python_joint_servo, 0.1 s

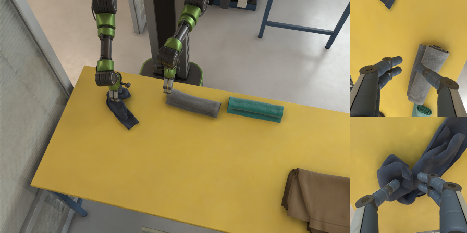R joints -13 23 44 8 -103 12, 502 -110 848, 7 0 -100, 100 0 7, 34, tips 0 -26 145, 12 25 147, -12 25 146. L joints -9 -2 95 3 -111 10, 466 161 942, 37 0 -93, -93 0 -37, 26, tips 0 22 146, 12 -20 147, -12 -21 147. Torso joints 829. Base. Camera 1323 444 2328, -45 -14 -88, -24 97 -3
right.servo_j([-0.229, 0.410, 0.771, 0.138, -1.790, 0.217])
right.gripper.move(0.034)
right.move_thumb(0.000, -0.026, 0.145)
right.move_index(0.012, 0.025, 0.147)
right.move_middle(-0.012, 0.025, 0.146)
left.servo_j([-0.164, -0.029, 1.657, 0.051, -1.937, 0.173])
left.gripper.move(0.026)
left.move_thumb(0.000, 0.022, 0.146)
left.move_index(0.012, -0.020, 0.147)
left.move_middle(-0.012, -0.021, 0.147)
torso.move(0.829)
base.move(0.000, 0.000, 0.000)

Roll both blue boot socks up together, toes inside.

right.servo_j([-0.227, 0.446, 0.677, 0.138, -1.740, 0.206])
right.gripper.move(0.035)
right.move_index(0.012, 0.026, 0.146)
right.move_middle(-0.012, 0.026, 0.146)
left.move_index(0.012, -0.021, 0.147)
